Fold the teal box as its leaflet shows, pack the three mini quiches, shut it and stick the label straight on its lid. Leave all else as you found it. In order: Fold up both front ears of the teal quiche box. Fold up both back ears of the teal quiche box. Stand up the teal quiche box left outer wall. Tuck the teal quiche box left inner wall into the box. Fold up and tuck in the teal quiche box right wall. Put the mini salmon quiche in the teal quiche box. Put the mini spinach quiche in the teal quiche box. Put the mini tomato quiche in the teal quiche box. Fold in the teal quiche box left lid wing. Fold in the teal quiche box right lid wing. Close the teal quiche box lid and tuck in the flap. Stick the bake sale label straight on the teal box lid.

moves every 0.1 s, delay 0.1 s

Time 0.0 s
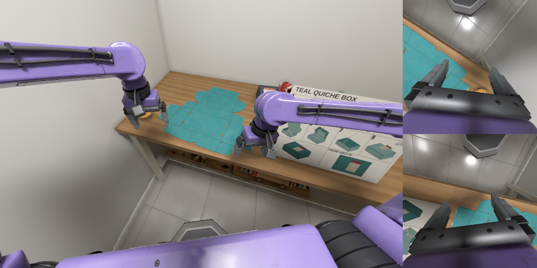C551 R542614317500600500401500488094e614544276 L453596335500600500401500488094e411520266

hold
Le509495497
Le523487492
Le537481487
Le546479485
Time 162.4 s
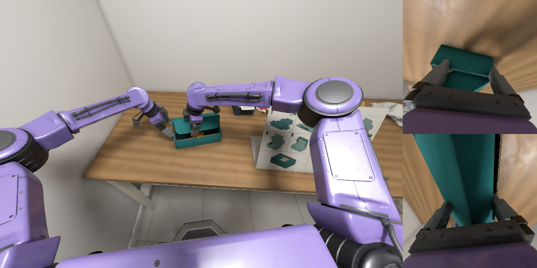C551 R485625365483595525522529407093e567553314 L458633366540591510472501596093e393568291

R500510501
R500510501495500499500
R500511501497500500500
R500512502499500500494
R499512502500500500500
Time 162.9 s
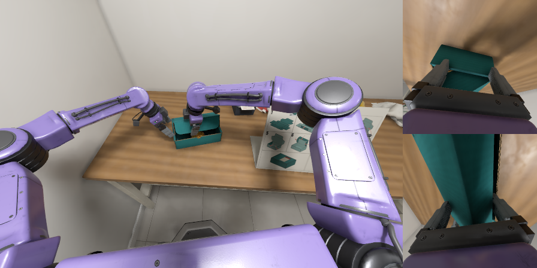C551 R485625365483595526522529407092e567553314 L458633366540591510472501596093e393568291

R500513501499500500494
R500512500496500499500
R500511499494500499500
R501510499492500499500
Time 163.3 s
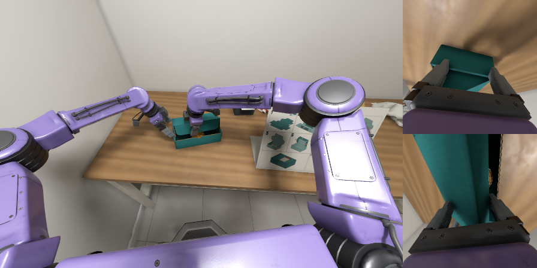C551 R485627364482594529521532408084e567552314 L458633366540591510472502596093e393568291

R501510498491500498500
R501509498490500498500
R500508498490500498500
R500507499
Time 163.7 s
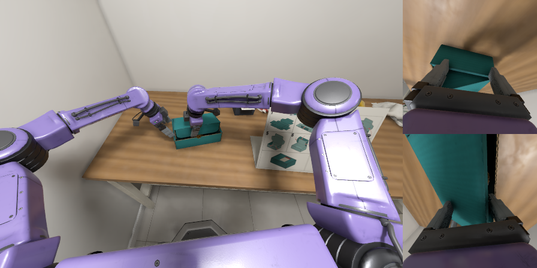C551 R485628363483596523522527406084e566553314 L459633366540591510472502596094e394568290

hold
hold
hold
hold
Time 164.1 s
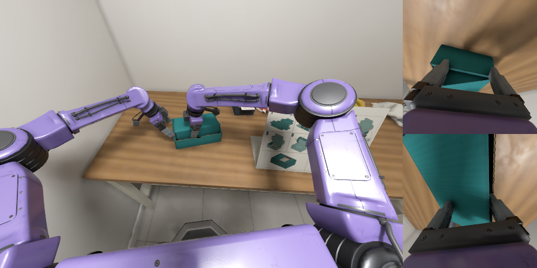C551 R486629363484597519522522405084e565554314 L459633365540591510472502596094e393568290

R501505498490500497500e493509504
R502504494484500494500e486512505
R502504492480500494500
R502505491480500495510
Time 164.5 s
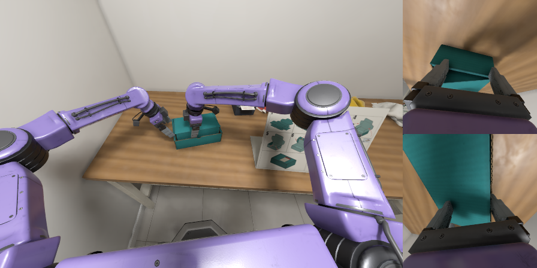C551 R486629362487599511522514403085e564556315 L459633365540591510472502596094e394568290

R502506491482500496500
R501507491484500497500
R501507491487500497500
R502508490489500497500
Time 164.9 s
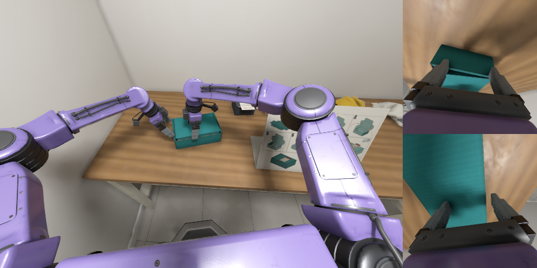C551 R487630359491599494522496403094e560559316 L459633365540591510472502596094e394568290

R502508492490500498500
R501509495492500498500
R501509498493500499500
R500511499
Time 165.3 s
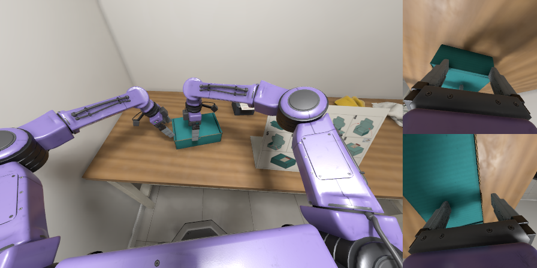C551 R487631357493599487522489403094e558560316 L459633365540591510472502596094e394568290

hold
hold
hold
hold
R504494500495500499500 L496497501
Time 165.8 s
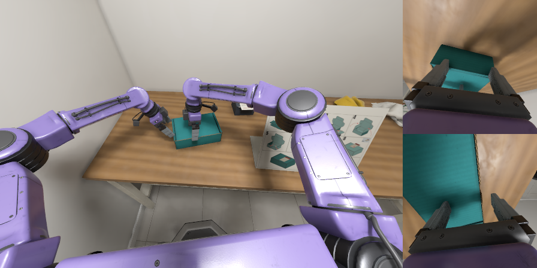C551 R487631357493599487522488403094e557561317 L459633366540591510472502596093e393568291

R507479500495503500500 L492481500502498504500
R506472501498516502500e514483495 L491471501499487505500
R501471500504531504500e522476492 L493462500497473505500
R497474498508543506500 L493463494494462506500e502463490
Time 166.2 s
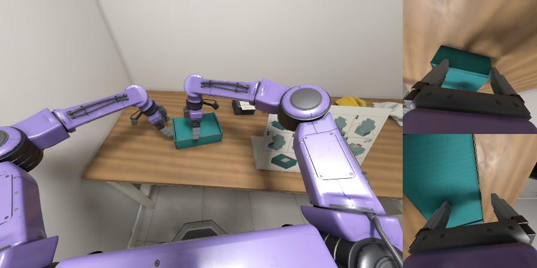C551 R488627356493598484519486403094e559558314 L457630364537592511469501595094e393565287

R494477498509549507500 L491466488492456506500e502461487
R492477500510551508500 L485470481491454506500e499460482
R492476500510552509500 L480474473491453506500e497460477
R492474499510552509500 L476478465491453506500e496461474
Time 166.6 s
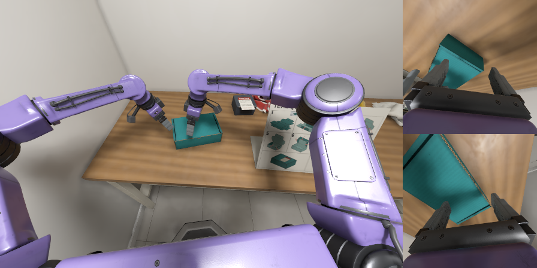C551 R487619356482598499472495404094e565549311 L454619362525595517433504574094e393553284

R493473498510552509500 L475480460491453506500e497463472
R494474498510552508500 L475483460490453506500e500464473
R496476500510553508500 L476486462490452506500e504466475
R497479501510553508500 L478488466490452506500e509468479
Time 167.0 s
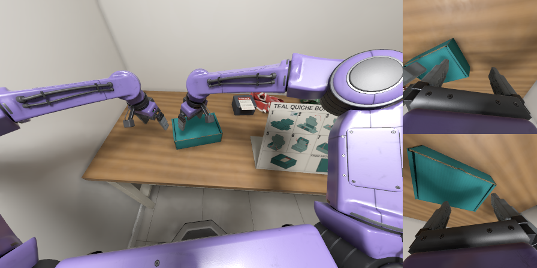C551 R485611356479595521426499433094e565536304 L447612351510598517406504532094e392542276

R499482501510550508500 L481490470491455506500
R500487500508537506500 L487493479493467504500
L493496487
L498499495498491501500
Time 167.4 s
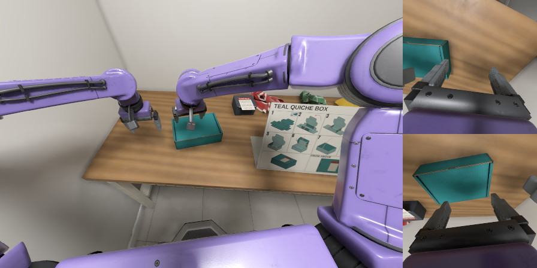C551 R484605356488591540402497479094e556523292 L441609342498599510401500485094e395533270

hold
R501501501500501500500
hold
R500500500
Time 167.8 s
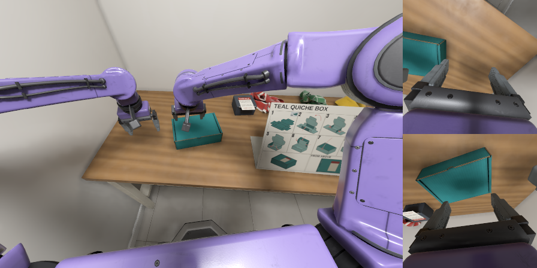C551 R484605356490590542401496487094e553521290 L440609340497600508403498478094e396531269

B501500499
L500500500 B509500495
B522500487
B532499481
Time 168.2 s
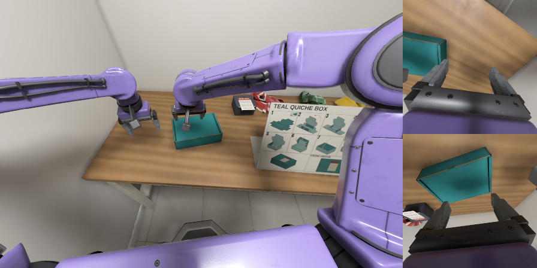C551 R484604357491590543401496487094e553521291 L441608341497600509403499478094e396531271

B531499481
B519500490
hold
hold
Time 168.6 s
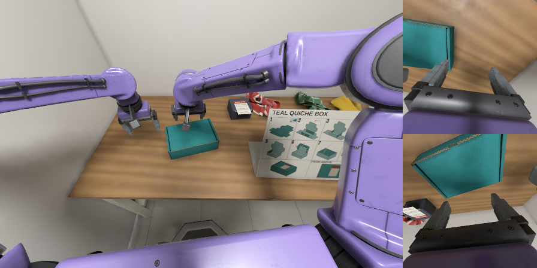C551 R484606355491590542401496487094e553521287 L440609339496600507403498478094e396531266

hold
hold
hold
hold
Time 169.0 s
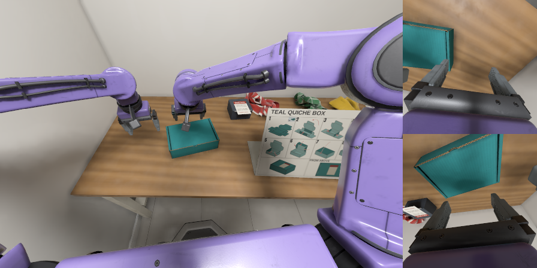C550 R484604357491590543401496487094e553522292 L441608341497600509403499478094e396531272

hold
hold
hold
hold
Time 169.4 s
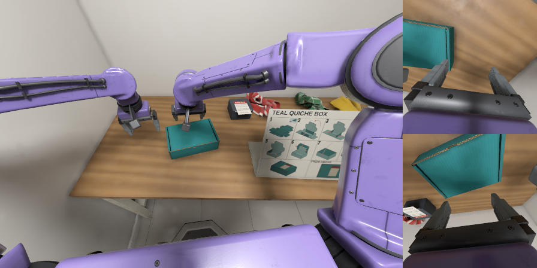C551 R484605356491590542401496487094e553521290 L441609340497600508403498478094e396531270

hold
hold
hold
R512505505500498496500
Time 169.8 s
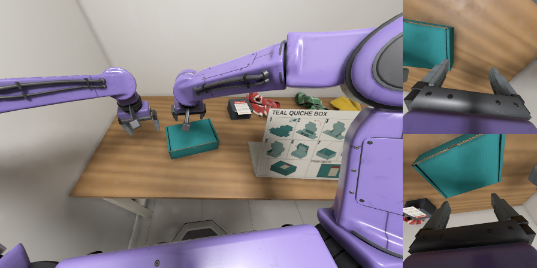C551 R484605356491590542401496487094e553521290 L440609340497600508403498478094e396531269

R524511512500495491500
R541516521500489480500
R553518525501483469490e499510511
R565516528501479461500e498510511
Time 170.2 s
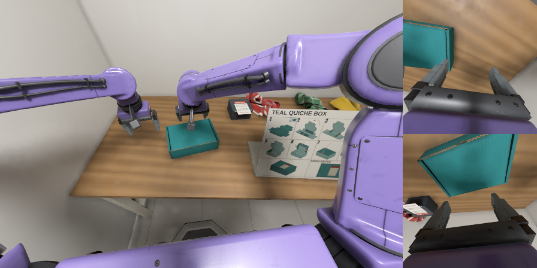C551 R489607359496591542402503483094e554522292 L441609340497600508403498478094e396531270

R572512529501477457487e498509510
R577508530501477455500e499507508
R581506531501477455489e500506506
R581506532501477455500e500506506
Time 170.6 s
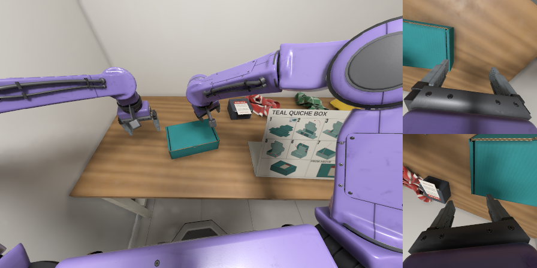C551 R510612368523586545418542462074e554525295 L441609340497600508403499478094e396531270

R579508531501476455494e498507507
R572513529501476454500e493511510
R563518526501476455500e487515513
R551523522501478459500e483519515
